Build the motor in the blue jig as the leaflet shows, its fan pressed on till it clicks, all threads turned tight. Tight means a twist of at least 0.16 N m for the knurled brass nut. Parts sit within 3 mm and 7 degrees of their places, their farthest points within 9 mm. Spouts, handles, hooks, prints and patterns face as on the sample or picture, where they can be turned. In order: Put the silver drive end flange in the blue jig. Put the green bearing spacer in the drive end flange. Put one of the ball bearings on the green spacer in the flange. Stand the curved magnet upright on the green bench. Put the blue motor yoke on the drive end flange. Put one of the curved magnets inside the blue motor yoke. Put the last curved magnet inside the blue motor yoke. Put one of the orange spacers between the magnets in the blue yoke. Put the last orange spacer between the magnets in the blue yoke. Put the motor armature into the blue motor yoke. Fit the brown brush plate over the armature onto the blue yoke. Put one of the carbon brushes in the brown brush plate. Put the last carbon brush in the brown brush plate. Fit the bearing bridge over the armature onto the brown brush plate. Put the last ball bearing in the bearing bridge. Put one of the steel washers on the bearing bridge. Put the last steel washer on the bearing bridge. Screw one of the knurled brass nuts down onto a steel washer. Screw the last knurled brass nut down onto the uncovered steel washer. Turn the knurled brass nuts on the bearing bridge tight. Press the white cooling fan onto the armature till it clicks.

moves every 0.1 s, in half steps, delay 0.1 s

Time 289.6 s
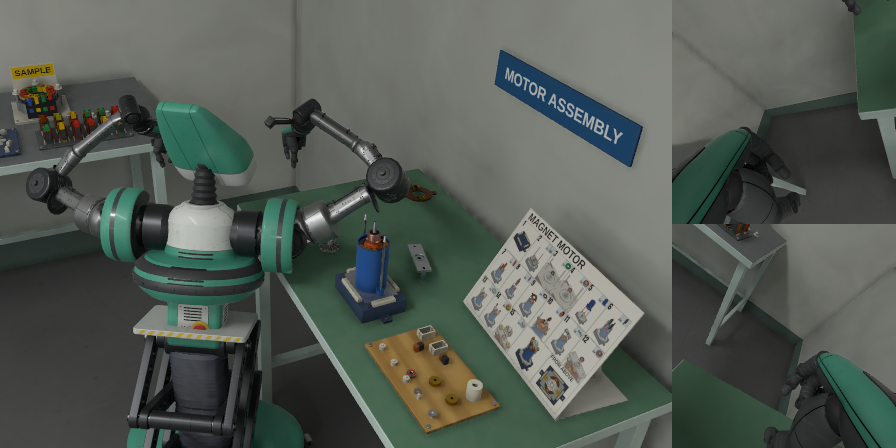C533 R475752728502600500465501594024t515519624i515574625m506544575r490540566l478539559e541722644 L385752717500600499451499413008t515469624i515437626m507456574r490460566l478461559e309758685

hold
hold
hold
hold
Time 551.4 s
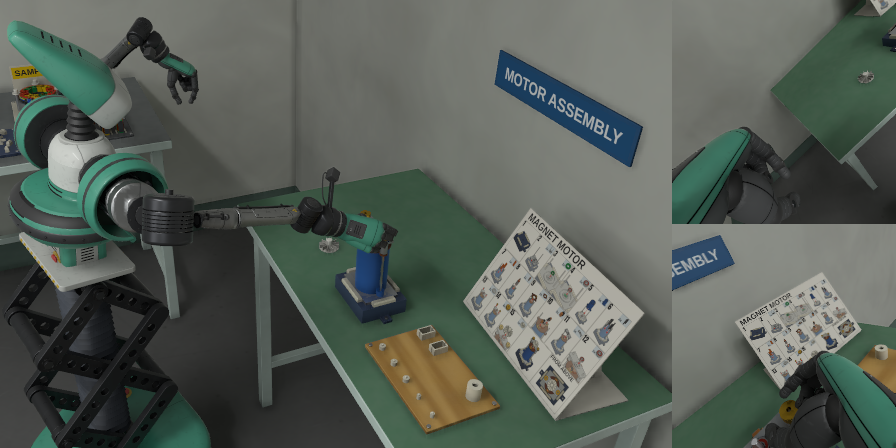C533 R538729600546553571584498446019t515523625i515570626m506544574r490540566l478539560e429683531 L400707726499600499403499474008t515469624i515437626m507456574r490460566l478461559e318713748

R502512491
R502514489500502500500
R502512489500504500500
R501508494
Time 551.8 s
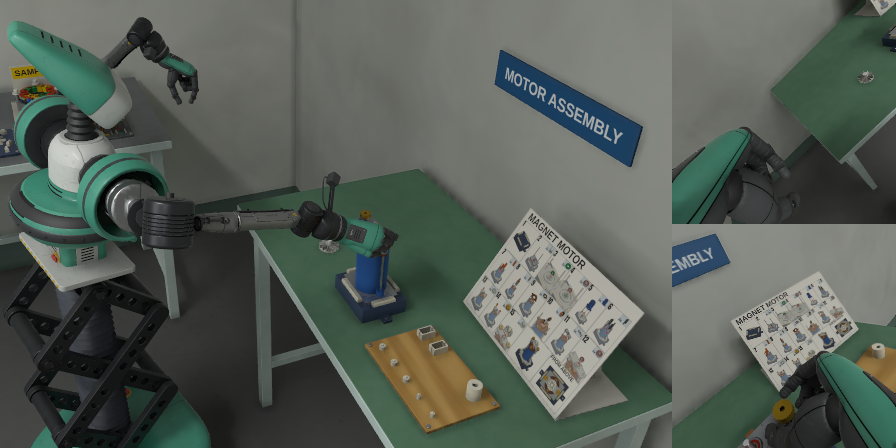C533 R539731598548553570583498445019t515523625i515570626m506544574r490540566l478539560e429684531 L400707726499600499403499474008t515469624i515437626m507456574r490460566l478461559e318713748

hold
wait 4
R498498502
hold
hold
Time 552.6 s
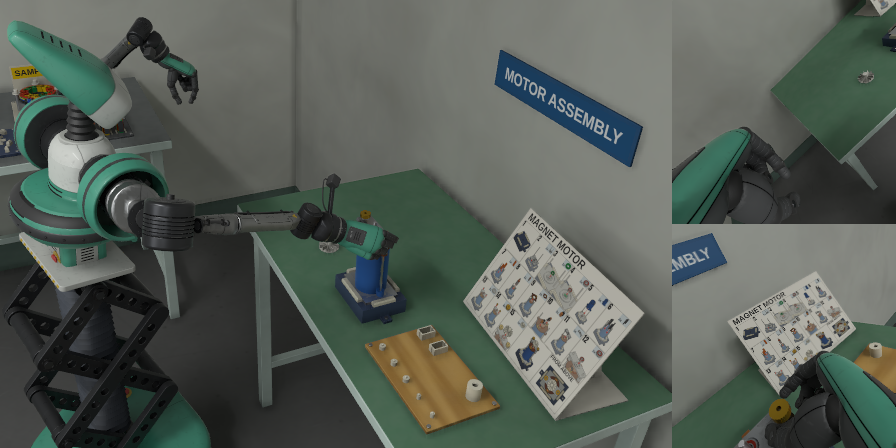C533 R539732597548553569583498444019t515523625i515570626m506544574r490540566l478539560e430685531 L400707726499600499403499474008t515469624i515437626m507456574r490460566l478461559e318713748

hold
R500500498t500506500i500494500
R502502498
Rt500506500i500494500
R500500500500504500500t500502500i501494500e501510496
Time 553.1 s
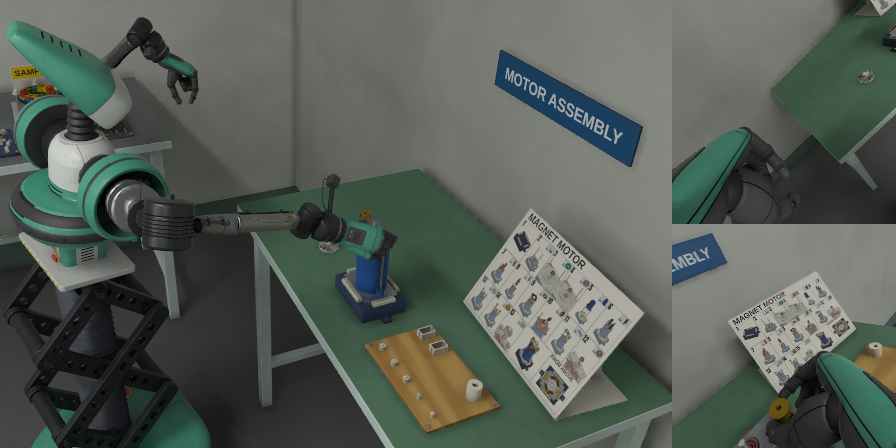C533 R539732597548553569583498444013t515527625i515566626m506544574r490540566l478539560e430685531 L400707726499600499403499474008t515469624i515437626m507456574r490460566l478461559e318713748

R496500503498524500500t500502499i500497499e509528494
R495500505498546502500t501518494i502482494m500500499r500500498l500500498
R495500507500556500500t503534486i505468485m500500497r500500497l501500497
R496498509500558500500t506543478i509460476
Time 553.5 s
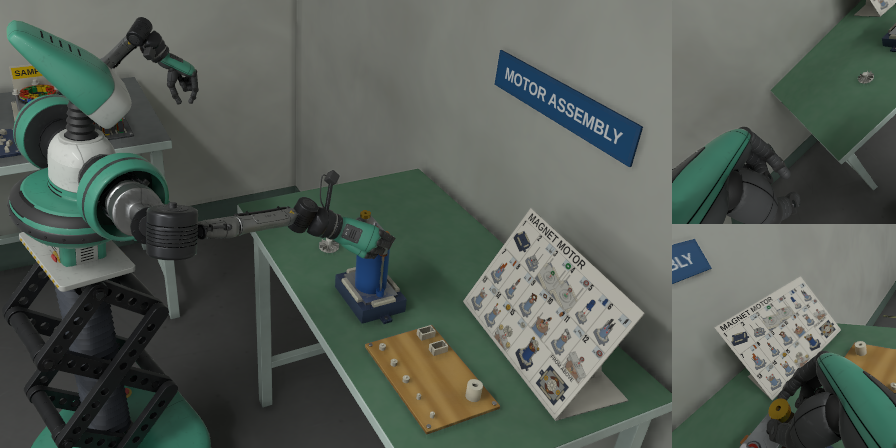C533 R538732597559554560572498431010t515529624i515564626m506544574r490540566l478539559e432690530 L400707726499600499403499474008t515469624i515437626m507456574r490460566l478461559e318713748

R497496507498560500500t507541479m500500497r500500497l501501497
R497496507498560500500i508459476m500500497r500500497
R495494505500560498500m500500497l500500498
R493494503500556498500m500500497r500500497l500500498
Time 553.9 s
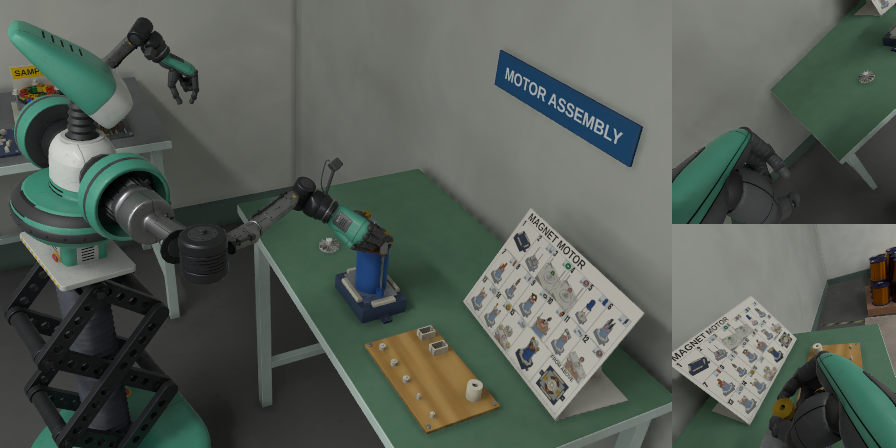C533 R539733598579554530537498407006t514532623i516562625m506544570r491540562l479540556e445709538 L401707726499600499403499474008t515469624i515437626m507456574r490460566l478461559e318713748

R494494501500536498500
R494494499m500500497r499500497l500501498
R493494497500504498500
Rt504530484i507469481m500500497r500501498l500501498
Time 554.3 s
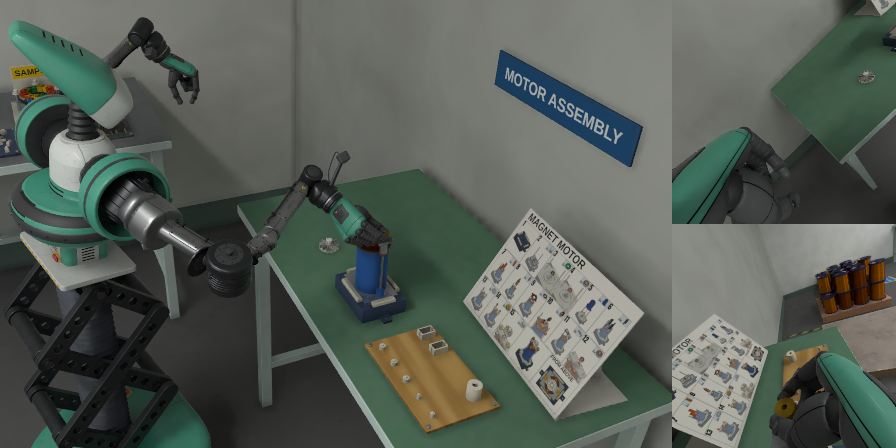C533 R539733598584553508511498401000t517541621i517554622m506544566r490540559l479540553e453723549 L401707726499600499403499474008t515469624i515437626m507456574r490460566l478461559e318713748

Rt503528484i506472483m500501498
Rm500501498r500501499l500501499
Rt502518491i504481490
Rt500503499i500496498m500499501l500500501
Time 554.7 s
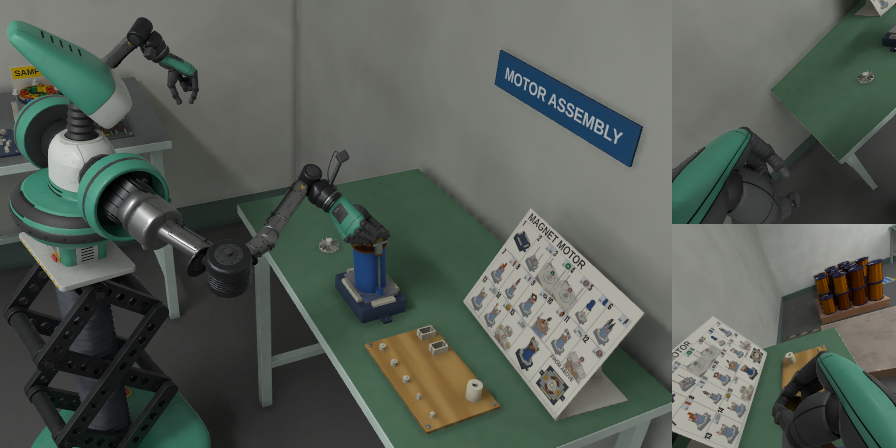C533 R539732598584553508510498401000t518544620i517552623m506545563r490541557l478541551e453724550 L400707726499600499403499474008t515469624i515437626m507456574r490460566l478461559e318713748

Rt500499500i500499499r500499501
Rt499498500i500500499
Rt499498500i500500499
Rt499497500i500501499
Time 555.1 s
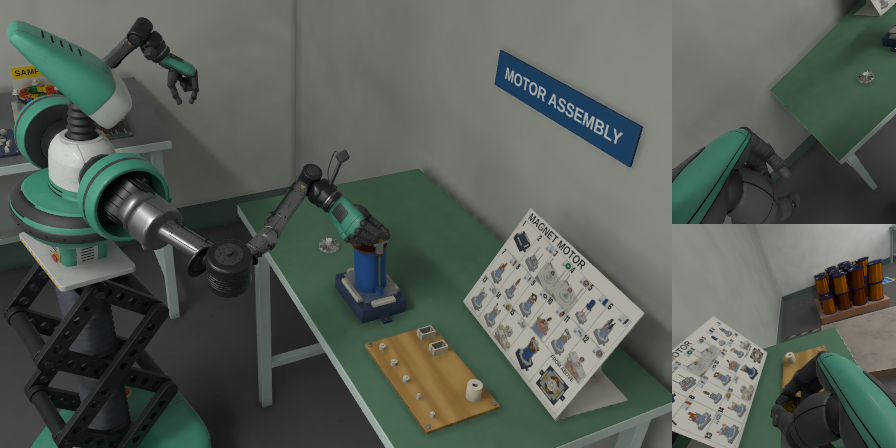C533 R539732598584553508510498401000t518542621i517555623m506544564r490540558l478541552e453724550 L400707726499600499403499474008t515469624i515437626m507456574r490460566l478461559e318713748

Rt498489502i499509501m500500502r500500502l501499502
Rt498484503i499514502m500499505r500500504l501498503
Rt497483503i498515502m500500504r500499504l500499502
Rt497488501i499511501m500498504r500500502l500500502
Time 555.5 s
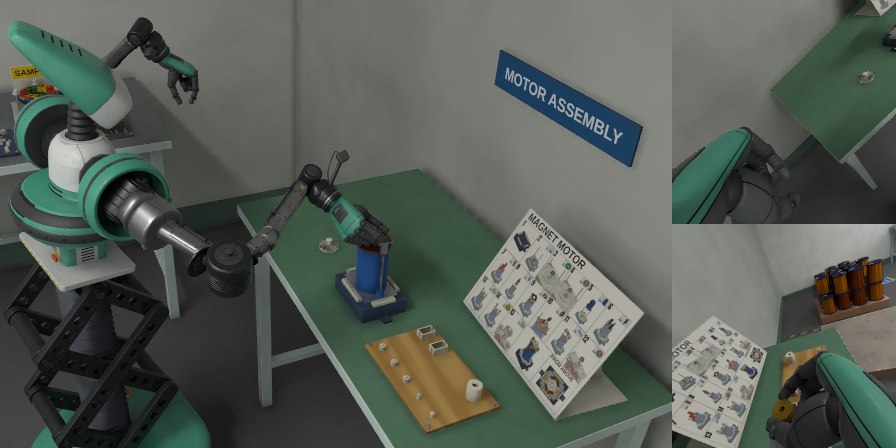C533 R538732598584553508510498401013t517527623i516567625m506543568r490540561l479540555e453724550 L400707726499600499403499474008t515469624i515437626m507456574r490460566l478461559e318713748

Rt498496501i499502501m500499504r500500502l500500502
Rt500502500i500497500m500500505r500500502
Rr500500502l500500502
Rr500500502
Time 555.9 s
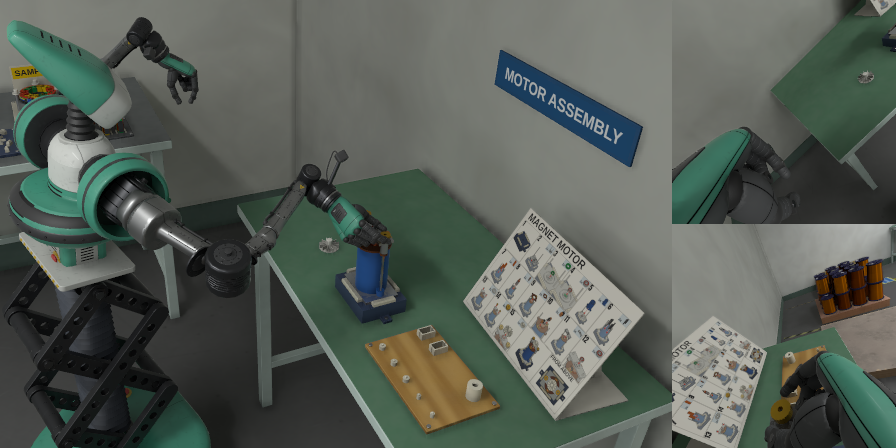C533 R538732598584553508510498401020t515522624i515572626m506543573r490540564l478540557e453724549 L400707726499600499403499474008t515469624i515437626m507456574r490460566l478461559e318713748

R500500498500492500500l500500502
R500500492500470500500i500499500r500500502
R502500487500450500500
R500500490500442500500
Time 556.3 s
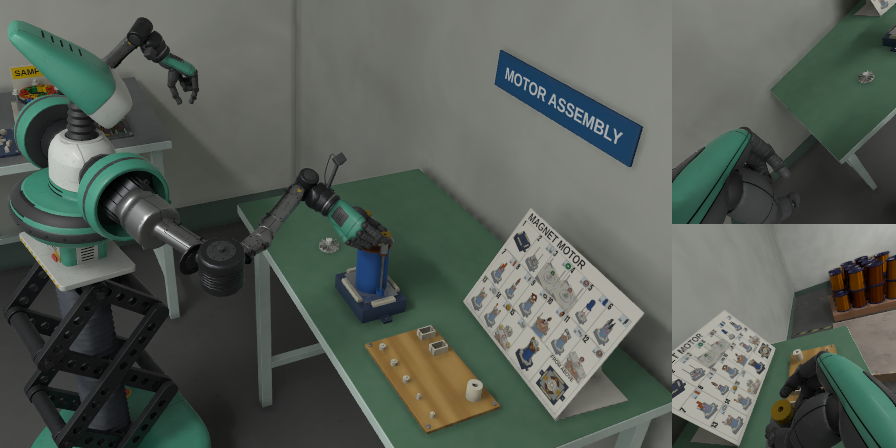C533 R539732598582553520525498403018t515523624i515571625m506543574r490540566l478540559e450719544 L400707726499600499403499474008t515469624i515437626m507456574r490460566l478461559e318713748

R498500492502440502500
R501500494502440502500
R503500493500440502500
R505500493500440502500
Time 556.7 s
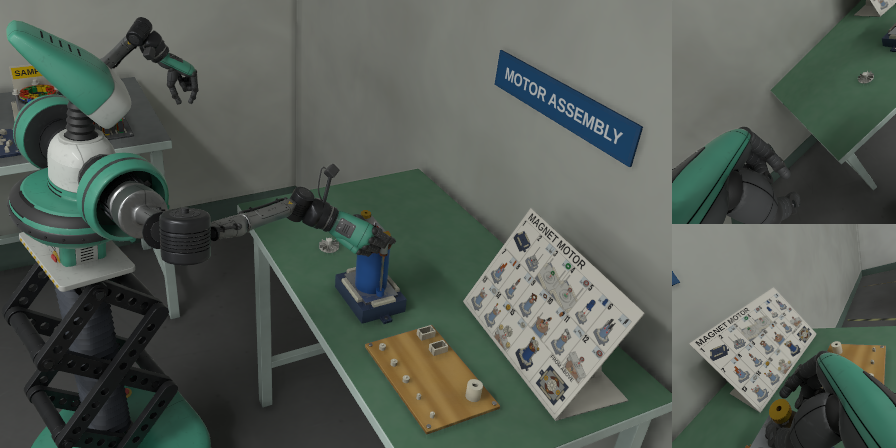C533 R539732598566553553563498423018t515523624i515571625m506543574r490540566l478540559e437693533 L400707726499600499403499474008t515469624i515437626m507456574r490460566l478461559e318713748

R504498491502450500500e467474488
R503496493502472500500e484492493
R502498498500490500500
hold
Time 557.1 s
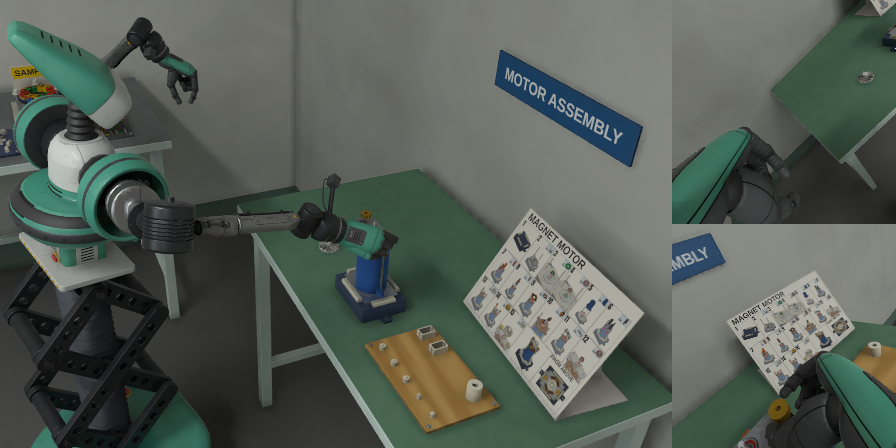C533 R539732597548553570583499444018t515523624i515571625m506543574r490540566l478540559e430686530 L400707726499600499403499474008t515469624i515437626m507456574r490460566l478461559e318713748

hold
R498500500t500504500i500495500
R498500498500500498500
Rt500504500i500495500
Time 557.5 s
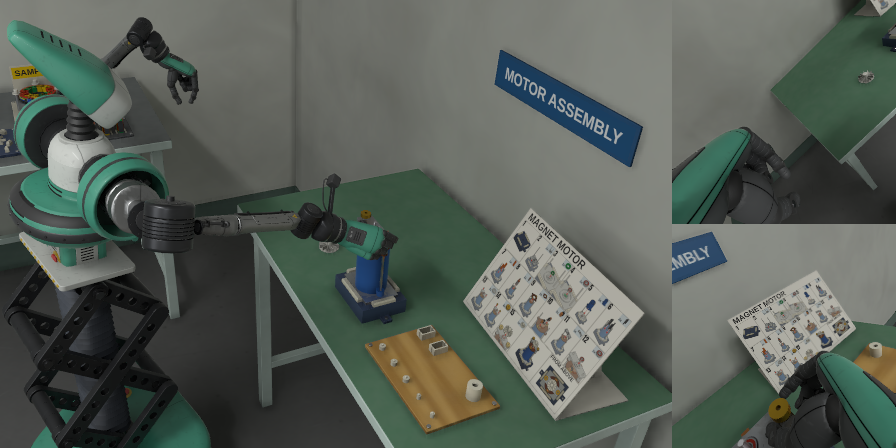C533 R539732597548554569583498444015t515525624i515568626m506543574r490540566l478540559e430686530 L400707726499600499403499474008t515469624i515437626m507456574r490460566l478461559e318713748

Rt500504500i500495500
Ri500495500
Rt501506499i501493498
Rt502522492i504477491m500500498r500501498l501500498
Rt504537483i507464481m500500497r500500497
R500500502500502500500t505541479i508461477m500500497r500500497l501501497
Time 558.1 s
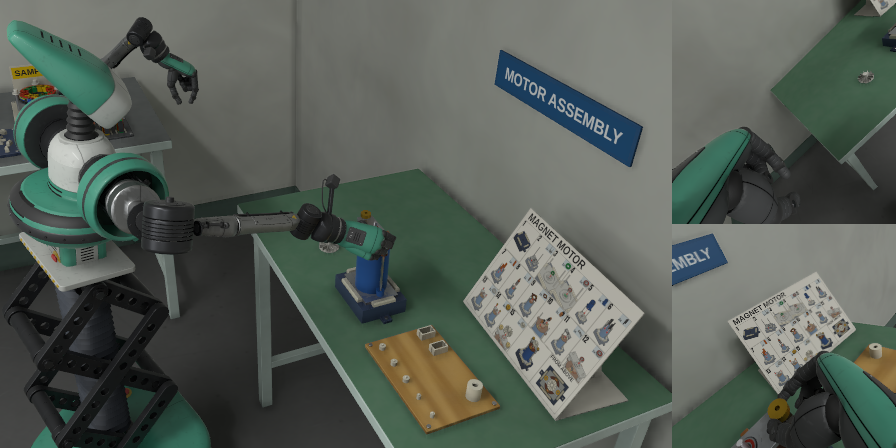C533 R539732597548554569583498444009t515529624i516563625m506543574r490540566l478540559e429686530 L400707726499600499403499474008t515469624i515437626m507456574r490460566l478461559e318713748

R498500502500514500500t506541479i508460477m500500497r500500497
R496498503500524500500m500500497r500500497l500500498
R498498502500518500500t506540480m500500497r500500497l500500498
R500500500m500500497r500500497l500500498
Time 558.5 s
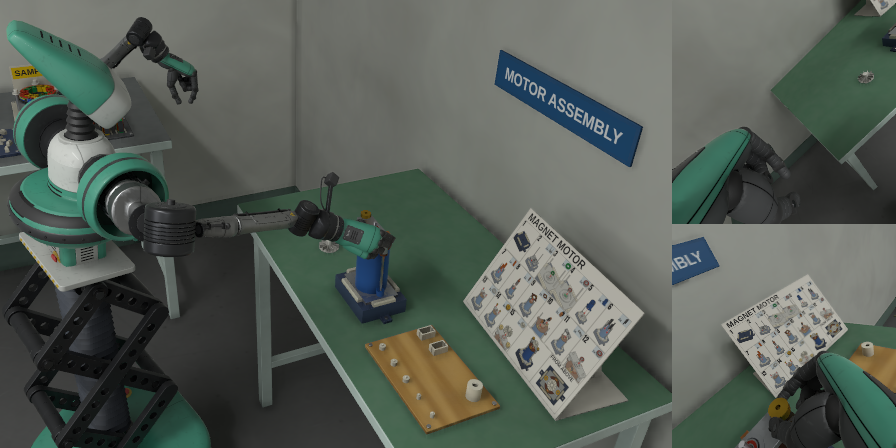C533 R538732597554553565578498437007t514531623i516564625m506543569r490540562l479540555e430688530 L400707726499600499403499474008t515469624i515437626m507456574r490460566l478461559e318713748

R500500498500502500500
Rt508539480m500500497r500501497l500501498
R502500500500504500500
R500500500500514500500
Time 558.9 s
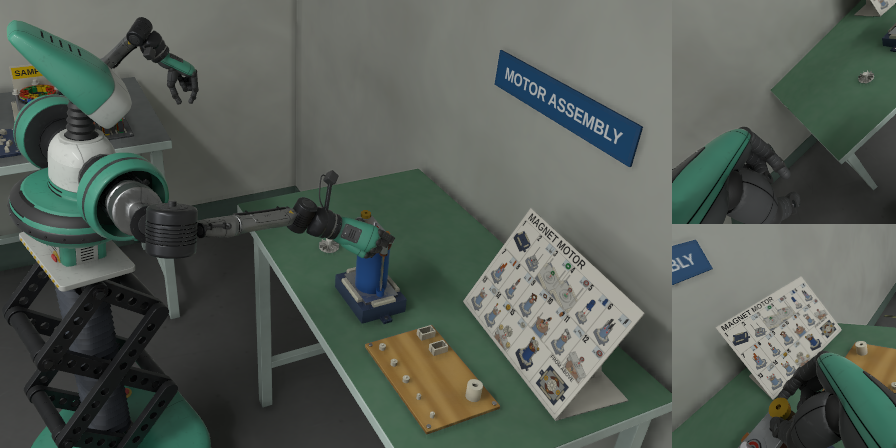C533 R538732597556553564576498435007t513531623i516564625m507543566r491540559l479541553e431688530 L400707726499600499403499474008t515469624i515437626m507456574r490460566l478461559e318713748

R498500500498524500500m500501498r499501499l500501499
R498500502498520500500
R500500500
Rm500501499r500501499l500500499
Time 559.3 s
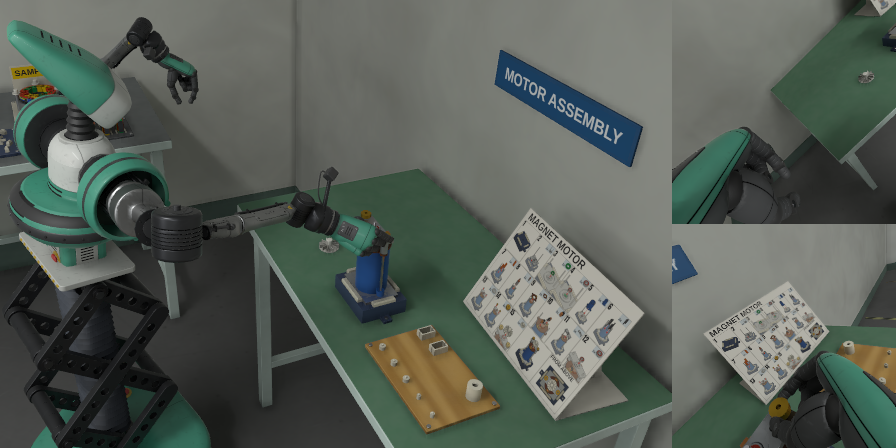C533 R538732597563554556568498426008t514531623i516564625m507544563r490541557l478542552e433691531 L400707726499600499403499474008t515469624i515437626m507456574r490460566l478461559e318713748

hold
R502500500500504500500
R500500500500514500500
R498500502500524498500
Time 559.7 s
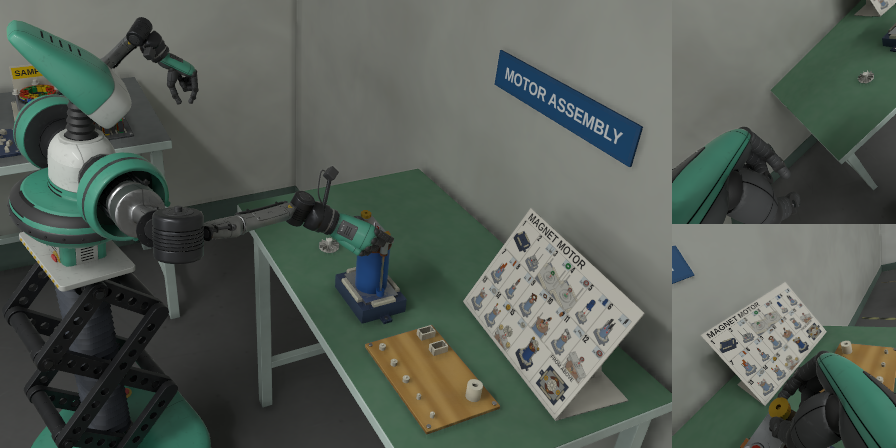C533 R538732597564554555566498425008t514531623i516564625m507545563r490542556l478542551e434691531 L400707726499600499403499474008t515469624i515437626m507456574r490460566l478461559e318713748

R498500502500520498500
R500500500
hold
hold
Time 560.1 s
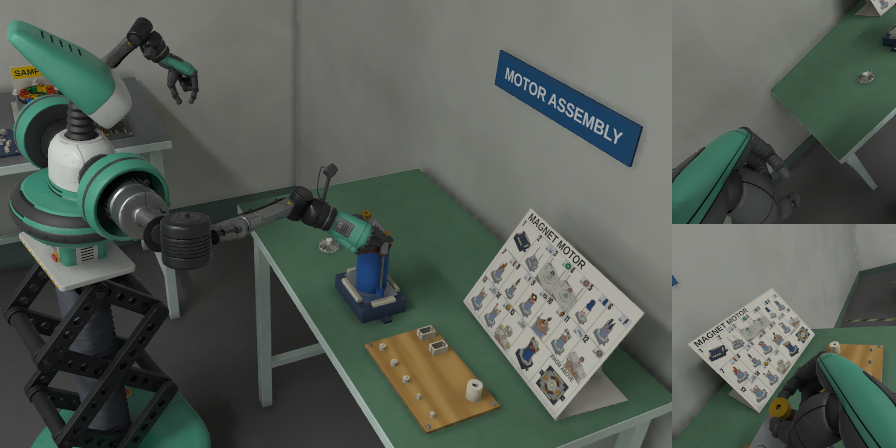C533 R538732598570553548558498418008t514531623i516564625m507545562r490542556l478542551e437695532 L400707726499600499403499474008t515469624i515437626m507456574r490460566l478461559e318713748

R500500500500514500500
R498498502498526500500
R500498502498522500500
Rt509539480r500501500
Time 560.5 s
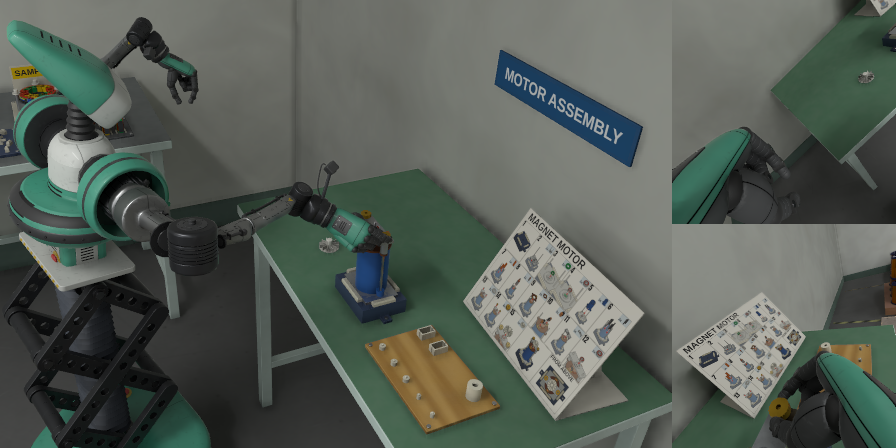C533 R538732598574554540549498413008t514532623i516564625m507545562r490542556l478542551e440699533 L400707726499600499403499474008t515469624i515437626m507456574r490460566l478461559e318713748

hold
hold
R500498502500522500500
R499498504500540500500
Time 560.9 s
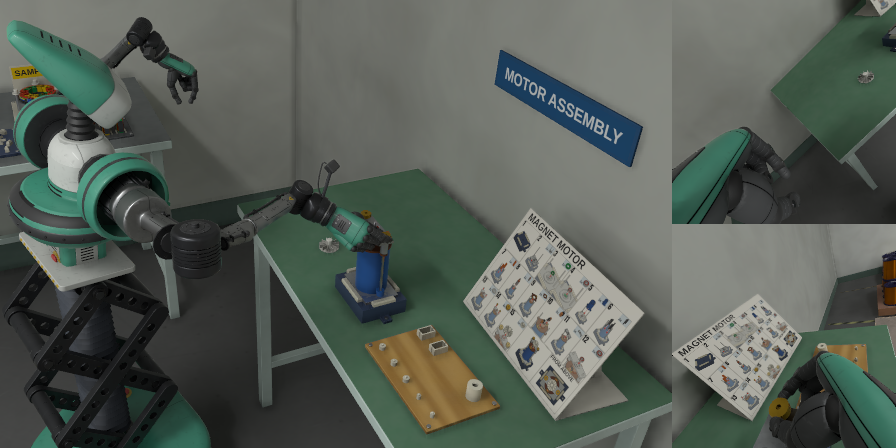C533 R538732598576554538546498411008t514531623i516564625m507545562r490543556l478542551e441701534 L400707726499600499403499474008t515469624i515437626m507456574r490460566l478461559e318713748

R501498504500532498500
hold
hold
hold
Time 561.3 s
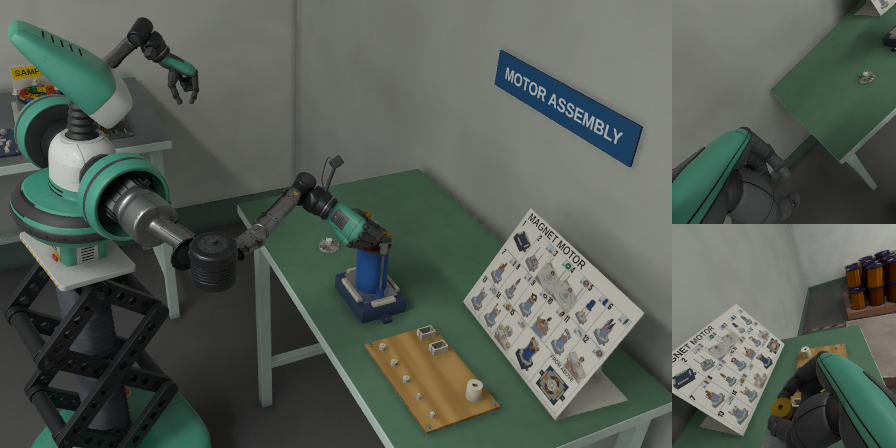C533 R538733598581554523529497404007t517531623i516563625m507545562r490543556l478542551e447713540 L401707726499600499403499474008t515469624i515437626m507456574r490460566l478461559e318713748

Rt505530487i506468485
Rt501511497i501488497
Rt499500500i500501500
Rt500499500i501502500
Ri500502500
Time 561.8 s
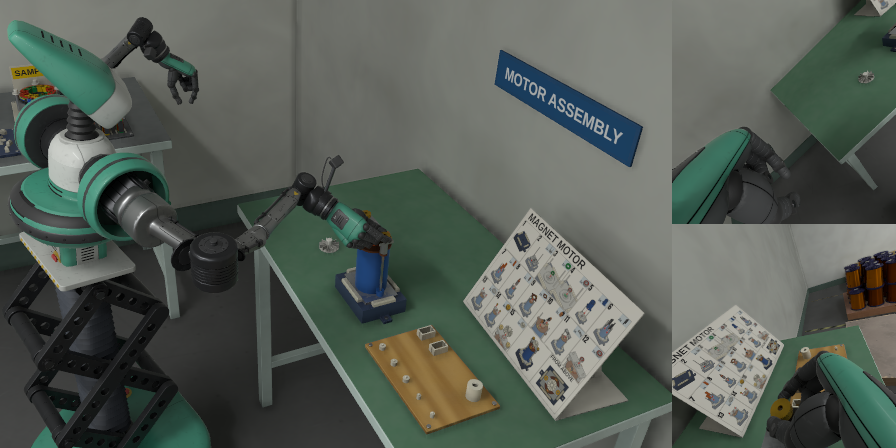C533 R538733598581553523529497404010t516529624i515564625m507545562r490543556l478542551e448713540 L400707726499600499403499474008t515469624i515437626m507456574r490460566l478461559e318712748

Rt500499499i500502500
Rt500495500i500505500m500499502r500499501l500499501
Rt499494500m500499506r500500503
Rt499496500i500502500r500499504l501498505
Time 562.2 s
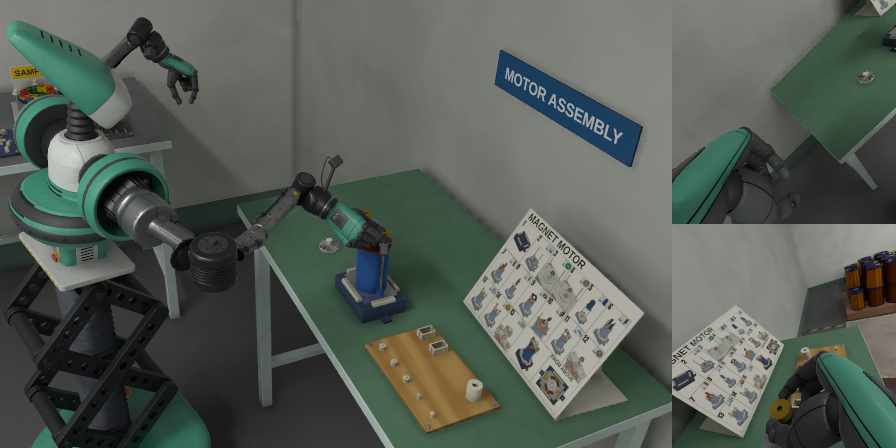C533 R538732598581553523529497404015t516526624i515568625m507545563r490543556l478542551e448713540 L400707726499600499403499474008t515469624i515437626m507456574r490460566l478461559e318713748

Rt499499500m500500506r500497504l501499503
Rm500500506r500498505l501499506
Rr500499505
R500500500500496500500l500499504
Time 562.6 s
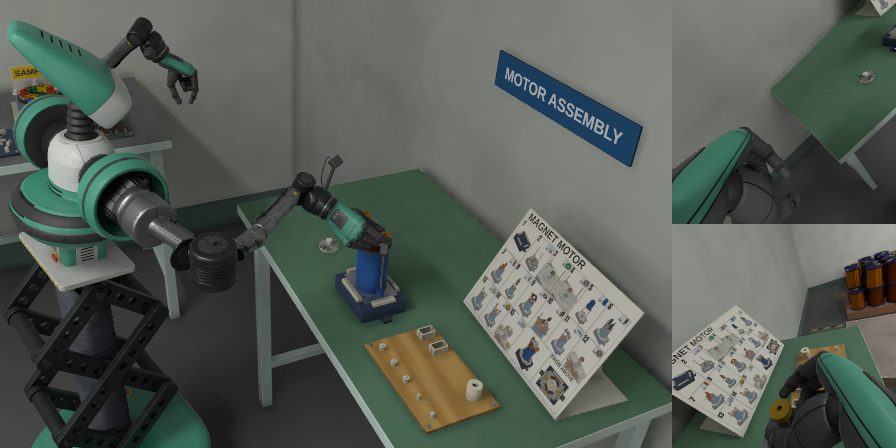C533 R538732598581553523529497404019t515523624i516570625m507544571r490540562l479540556e448713540 L400707726499600499403499474008t515469624i515437626m507456574r490460566l478461559e318713748

R501500496500482500500m500500502r500500502
R501500494500464500500r500500501
R500500492500456502500
R500500492502454502500
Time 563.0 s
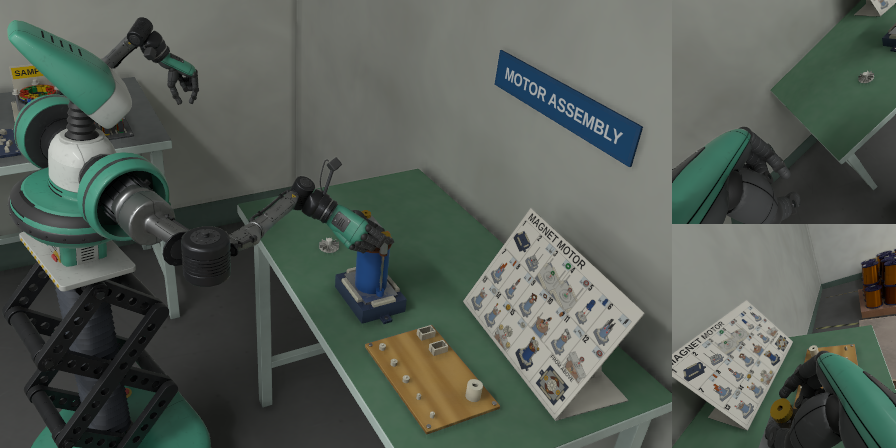C533 R539732598578553534542497409019t515523624i516570625m507544574r490540565l478539559e443705536 L400707726499600499403499474008t515469624i515437626m507456574r490460566l478461559e318713748

R503498493502454500500
R503500493500454500500
R505500493500454500500
R505498493502456500500
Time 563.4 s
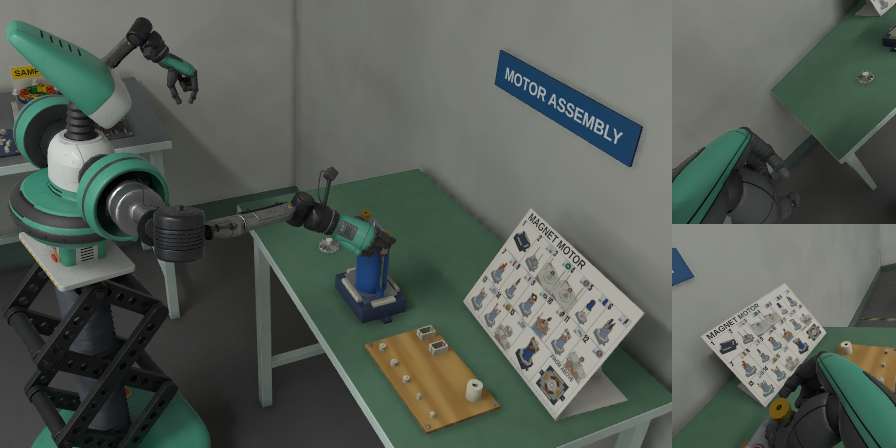C533 R538733598562553558569497428019t515523624i516570625m507544574r490540566l478539559e433690531 L400707726499600499403499474008t515469624i515437626m507456574r490460566l478461559e318713748

R501498496502472500500
R500498498500490500500
hold
hold
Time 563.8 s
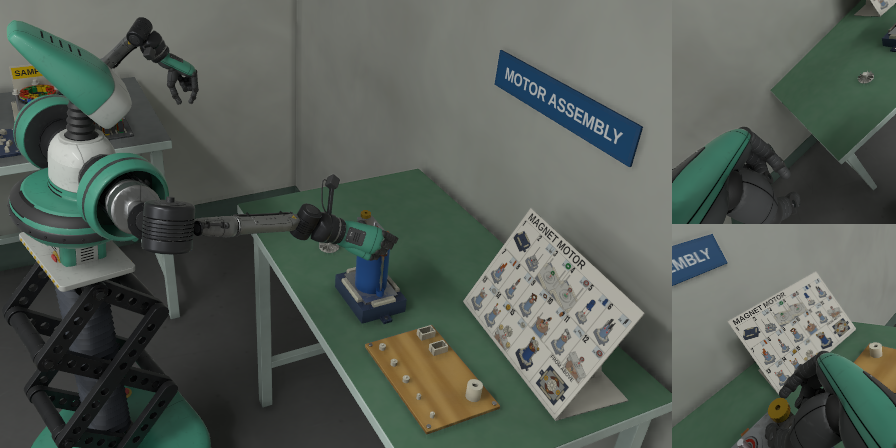C533 R538732597548553569583498444019t515523624i516570625m507544574r490540566l478539559e429686530 L400707726499600499403499474008t515469624i515437626m507456574r490460566l478461559e318713748

R500498498t500502500i500498500
R499498496500500502500t500504500i500496500
Ri500496500
R500500500t500503500i500496500
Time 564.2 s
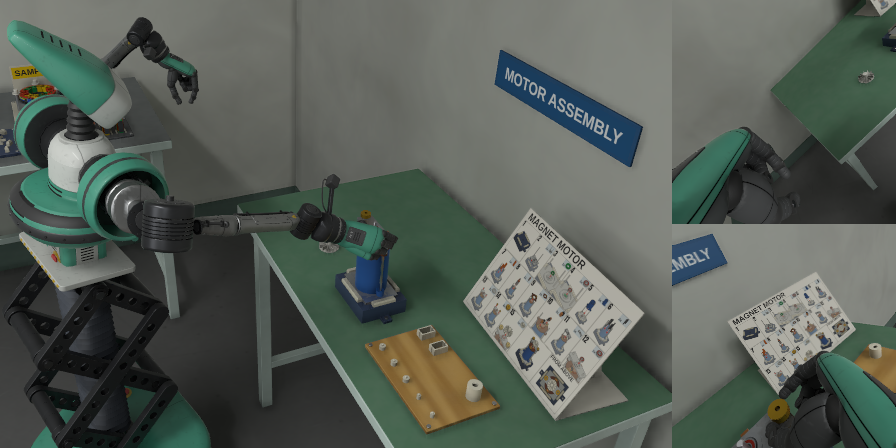C533 R538732597548554569583498444016t515525624i516568625m507544574r490540566l478539559e429685530 L400707726499600499403499474008t515469624i515437626m507456574r490460566l478461559e318713748

Rt500503500i500496500
Rt500499500i500495500
Rt499500500i500499500
Rt501516496i502484495m500500498r500500499l501500499
R498500502500504500500t503533488i505470486m500500497r500500497l501500497
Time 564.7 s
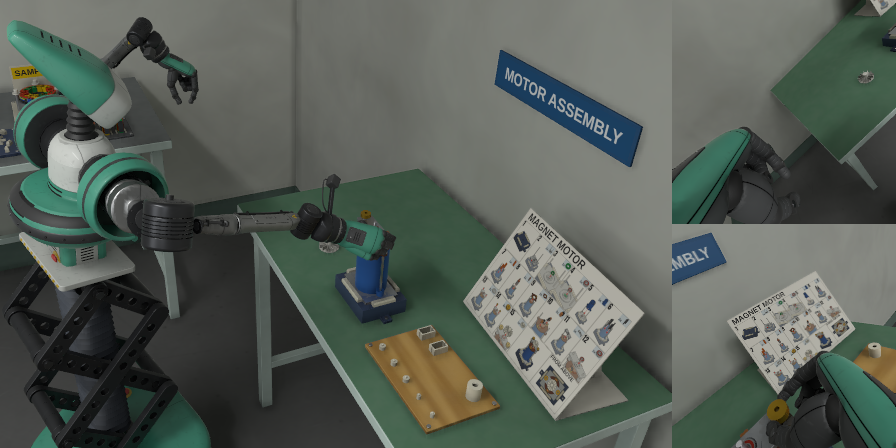C533 R539732597548554569583498444013t515526624i515564626m507544575r490540566l478539559e429685530 L400707726499600499403499474008t515469624i515437626m507456574r490460566l478461559e318713748

R497500505500522500500t506542479i508461477m500500497
R495500505500540500500t506540480m500500497r500500497l501500497
R496500503500532500500t507541480i508460477m500500497r500500497l501501497
Rm500500497r500500497
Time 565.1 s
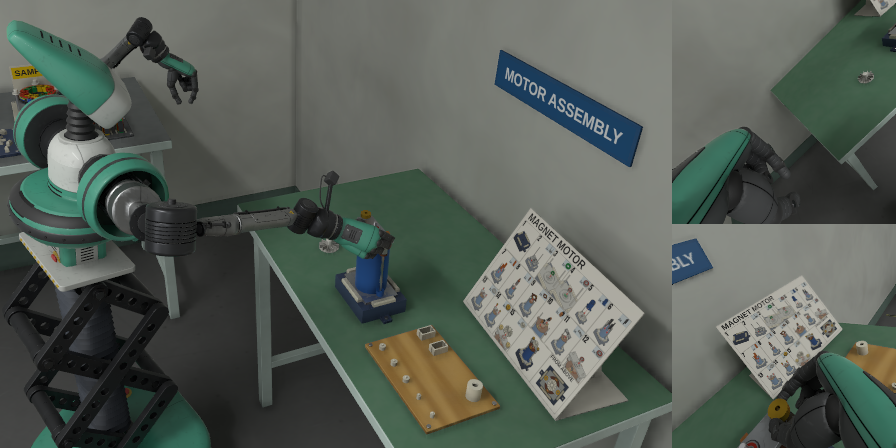C533 R538732597558553562574498432008t513530623i516563625m507544571r490540562l479539556e431688530 L400707726499600499403499474008t515469624i515437626m507456574r490460566l478461559e318713748

R502500500t508538481i508458476m500500497r500500497l500500498
Ri509458476m500500497r500501497l500500498
Rt506530487i507467484r500500498
Rt502511497i502488496m500500501r500500501l500500501
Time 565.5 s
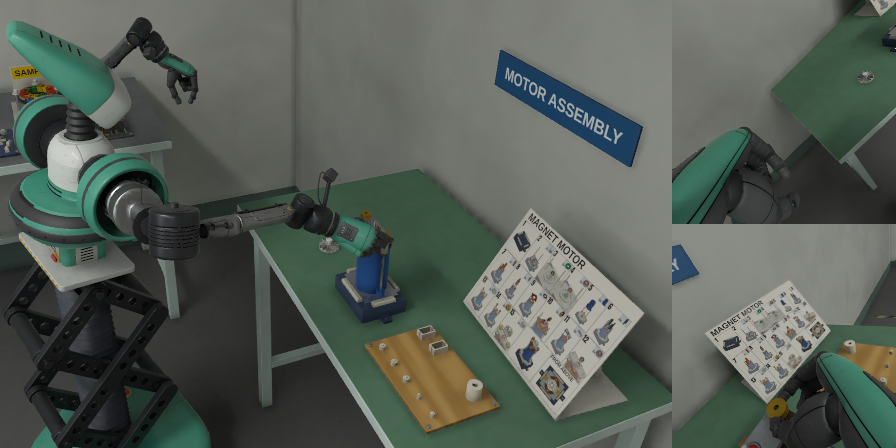C533 R538732597561553559570499428007t514531623i515564625m507544567r491540558l479540553e432689531 L400707726499600499403499474008t515469624i515437626m507456574r490460566l478461559e318713748

Rt500499500i500501500m500500502
Rt500499500i500501500
Rt500499500i500501500
Rt500499500i500502500
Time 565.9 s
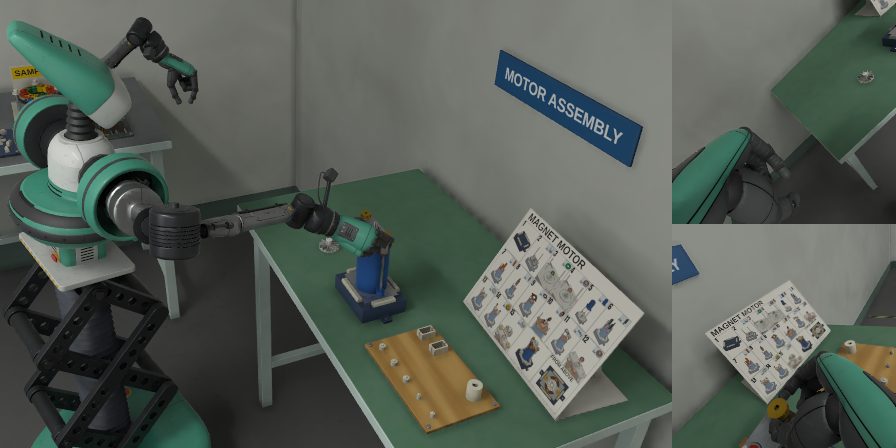C533 R538732597561553558570499428011t513528624i515566626m507544568r491540560l479540554e432689531 L400707726499600499403499474008t515469624i515437626m507456574r490460566l478461559e318713748

Rt501495500i500505500m500500501r500500501l501500501
Rt502494500i500505500m500499503r500500502l500500502
Ri500502500m500499504
Rt501499501m499500504r499500502l500500502
Rr499500502
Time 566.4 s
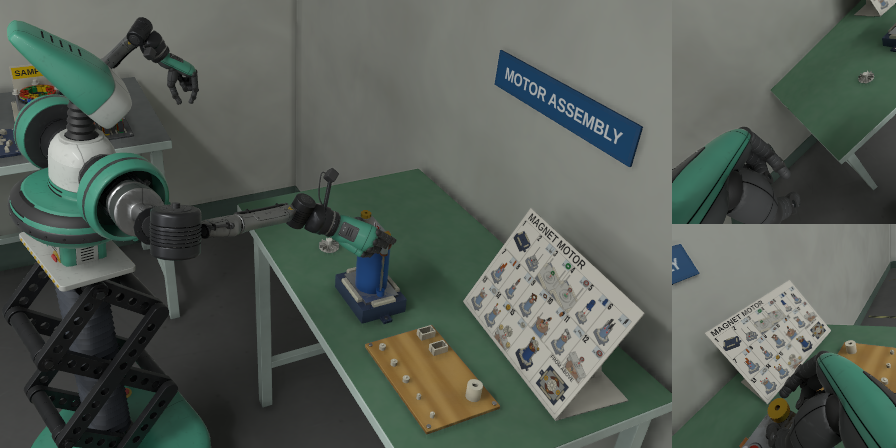C533 R538732597561553558570498428019t515523624i515571626m507543571r491540561l479540556e432689531 L400707726499600499403499474008t515469624i515437626m507456574r490460566l478461559e318713748

Rr500500502l500500502
Rm500500501r500500502
Rr500500502l500500502
Rr500500502
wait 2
Rt500506500i500494500
R500498500498500498500
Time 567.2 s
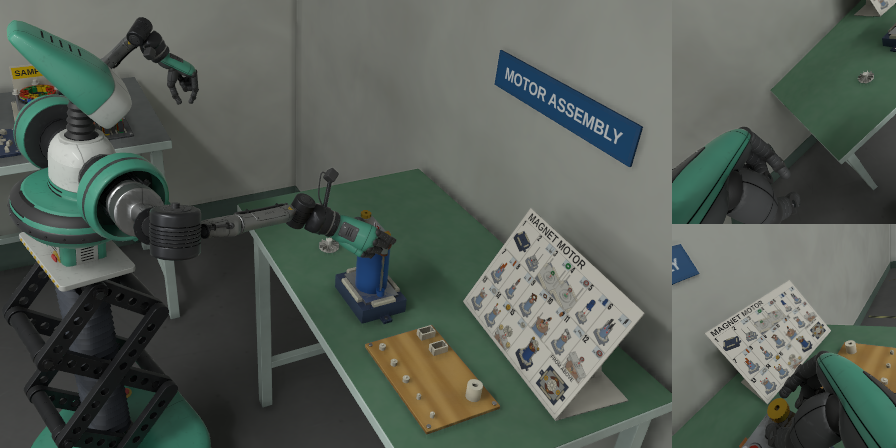C533 R538732597561553558570498428018t515523625i515571626m506543574r490540566l478539559e432689531 L400707726499600499403499474008t515469624i515437626m507456574r490460566l478461559e318713748

Rt500506500i500494500
R500500500t500501500i500494500
Rt501509498i501491498
Rt503525491i504476490m500500498r500501498l501500498
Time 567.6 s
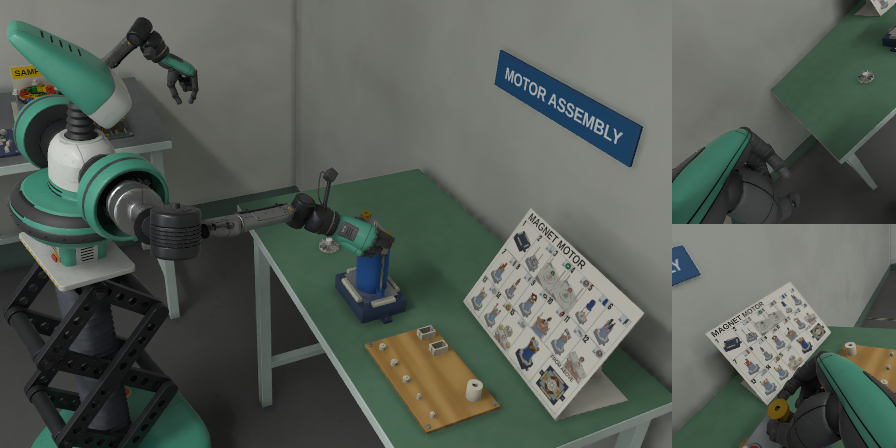C533 R538732597562553558570497428012t515527625i515565626m506543574r490540566l478539559e432689531 L400707726499600499403499474008t515469624i515437626m507456574r490460566l478461559e318713748

Rt505540481i507463480m500500497r500500497
Rt505543478i508461477m500500497r500500497l501500497
Rt505543477i508460477m500500497r500500497
Rm500500497r500500497l500500498
Rm500500497r500500497l500500498
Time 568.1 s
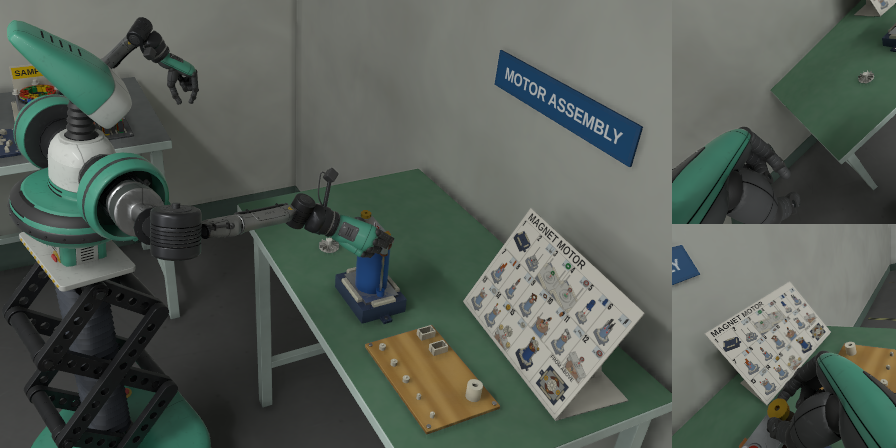C533 R538732597562554558569497428008t516530624i516563625m506544570r490540562l479539556e433689531 L400707726499600499403499474008t515469624i515437626m507456574r490460566l478461559e318713748

Rt504542478m500500497r500500497l500500498
hold
Rm500500497r500501498l500501498
R502498500502502500500
R500498500500512500500m500500497r499501498l500501498
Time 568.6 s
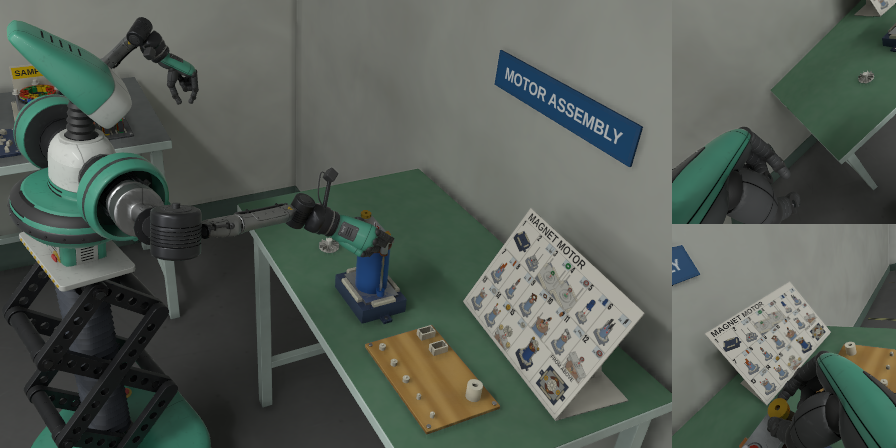C533 R538732597562553558569497428008t516530624i515563625m506544566r490540558l479540553e433689531 L400707726499600499403499474008t515469624i515437626m507456574r490460566l478461559e318713748

R498498500500520500500
R500500500500516500500
Rm500501499r500502499l500501499
hold
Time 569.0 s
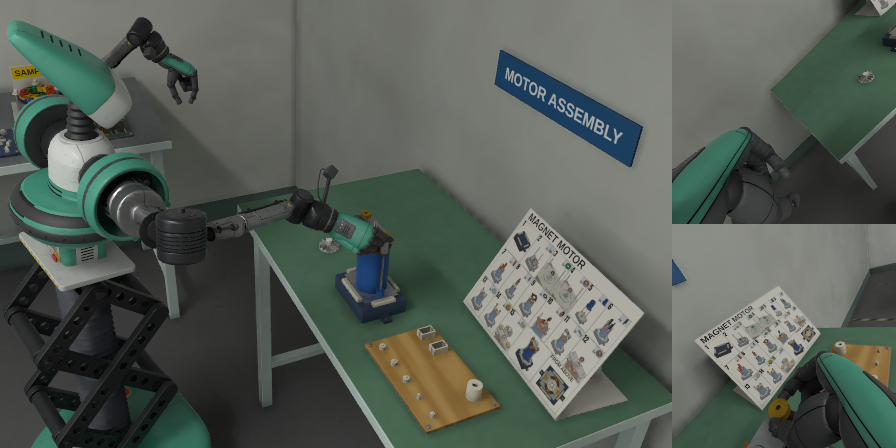C533 R538732597567553551562498421008t514531624i515563625m506544563r490541557l478541551e435693532 L400707726499600499403499474008t515469624i515437626m507456574r490460566l478461559e318713748

hold
R500500500500512500500
R498500500500520500500
R500500500498516500500
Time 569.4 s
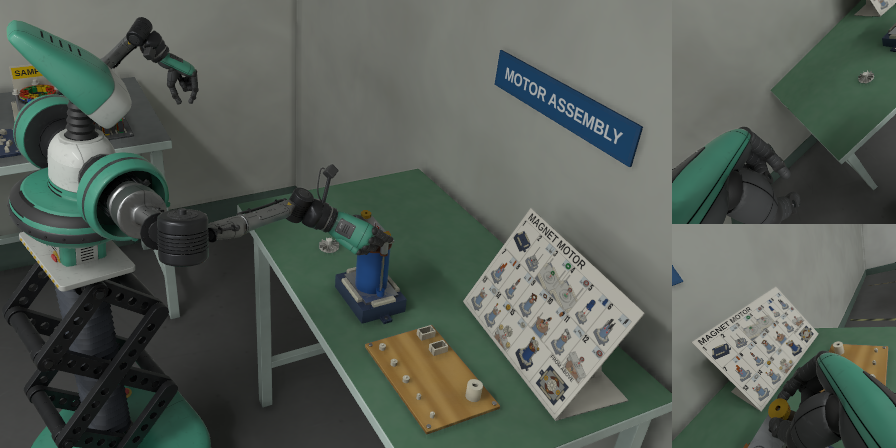C533 R538732597569553549559498419008t514531624i516563625m506545563r490543556l478542551e436694532 L400707726499600499403499474008t515469624i515437626m507456574r490460566l478461559e318713748

hold
Rt508540479i508459476
hold
R502500498500502498500
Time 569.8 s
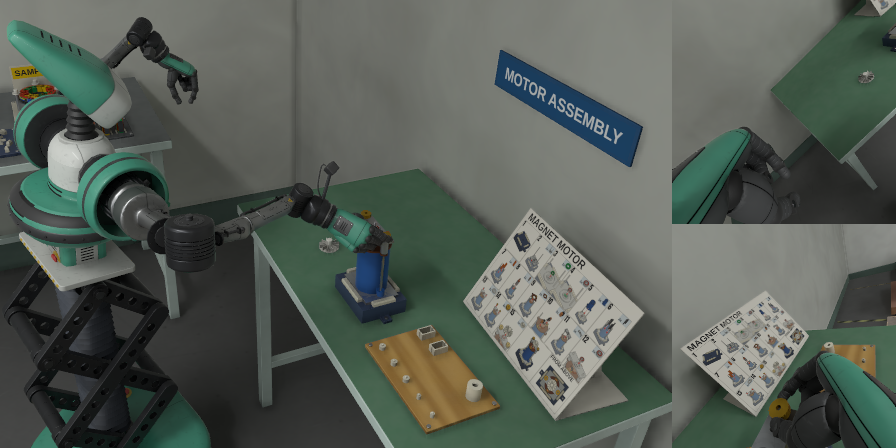C533 R538732598572553544553498415008t513531624i516564625m506545563r490543556l478542551e438697533 L400707726499600499403499474008t515469624i515437626m507456574r490460566l478461559e318713748

R500500500500512498500
R500500500500522500500
hold
R502500498498508500500
